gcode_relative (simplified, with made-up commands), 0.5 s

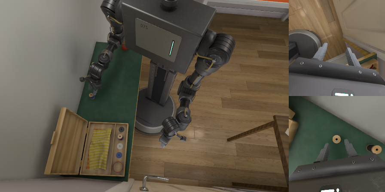R 340 -351 82, 39 -17 -91, -39 -92 1, 48. L 405 258 108, 18 11 -98, 97 -18 16, 60. Base. Camera 639 200 1155, -38 -18 -91, -49 87 3

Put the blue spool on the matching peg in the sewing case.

T1 G91 G1 X8.1 Y-3.7 Z-20.2 A0.1 B-0.7 C1.1 S47.7
